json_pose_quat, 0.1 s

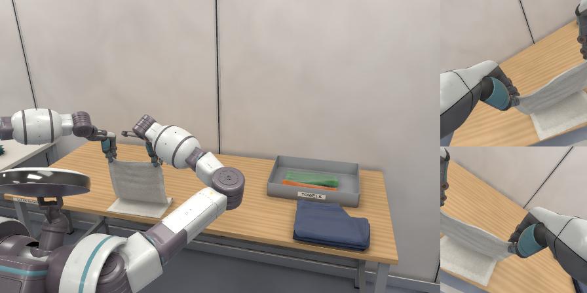R 837 -17 1056, 7 3 -100, 100 2 7, 0, tips 22 46 154, 29 64 155, 6 63 154. L 831 210 1054, 8 -6 -100, -100 -2 -8, 0, tips 22 -47 154, 31 -64 155, 6 -61 154. Base. Camera -588 -736 1799, 88 26 -40, 27 -96 -2
{"right": {"position": [0.837, -0.017, 1.056], "rotation": [0.012, 0.698, 0.715, 0.035], "gripper": 0.000, "thumb": [0.022, 0.046, 0.154], "index": [0.029, 0.064, 0.155], "middle": [0.006, 0.063, 0.154]}, "left": {"position": [0.831, 0.210, 1.054], "rotation": [0.009, -0.713, 0.700, -0.049], "gripper": 0.000, "thumb": [0.022, -0.047, 0.154], "index": [0.031, -0.064, 0.155], "middle": [0.006, -0.061, 0.154]}, "base": [0.000, 0.000, 0.000]}

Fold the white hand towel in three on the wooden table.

{"right": {"position": [0.844, -0.018, 1.068], "rotation": [0.013, 0.698, 0.715, 0.038], "gripper": 0.001, "thumb": [0.024, 0.068, 0.146], "index": [0.029, 0.049, 0.150], "middle": [0.007, 0.057, 0.152]}, "left": {"position": [0.839, 0.211, 1.066], "rotation": [0.012, -0.713, 0.700, -0.053], "thumb": [0.024, -0.068, 0.147], "index": [0.029, -0.048, 0.150], "middle": [0.007, -0.056, 0.152]}}
